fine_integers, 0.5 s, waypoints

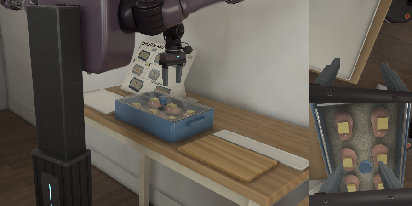R 378 -134 191, 1 0 -100, -97 25 -1, 64. L 373 352 152, 0 0 -100, -100 1 0, 76. Base. Camera -850 -811 560, 81 50 -31, 53 -85 2
37760,-13432,19116,-19135,24827,-59,6412,37338,35237,15186,22095,-22298,32,7595,0,0,0

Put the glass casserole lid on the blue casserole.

37741,-25145,20006,-19158,24877,-37,6412,37395,35068,15271,22111,-22320,1,7595,-2,-6,4
